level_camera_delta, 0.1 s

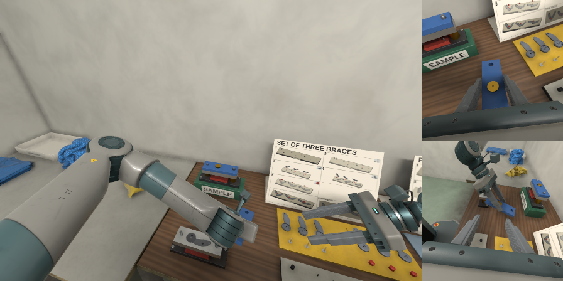R 280 445 287, -79 57 22, 27 1 96, 67. L 111 560 380, 31 77 56, 87 0 -49, 55. Base. Camera 640, 0 49 87, 100 0 0

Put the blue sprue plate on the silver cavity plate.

R500500500 L484491493488518508490 B500500500
